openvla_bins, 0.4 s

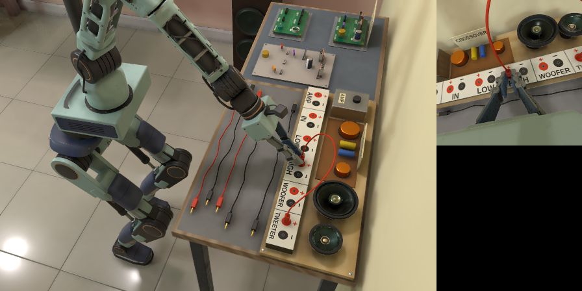R 207 28 1114, 65 62 43, -31 74 -60, 11. Base. Camera 1801, -5 -63 -77

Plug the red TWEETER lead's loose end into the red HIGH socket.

128 127 127 128 128 128 0 128 128 128
